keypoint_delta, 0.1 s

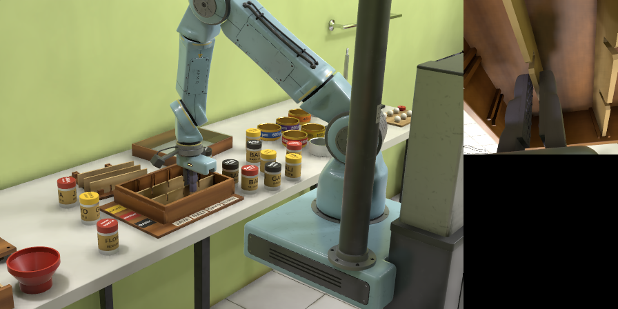R -99 650 1509, 0 100 -1, -74 0 67, 8. Base. Camera 1453, 1 35 94, 100 -1 0

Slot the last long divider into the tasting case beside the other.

R500500500508500494493500507 B500500500
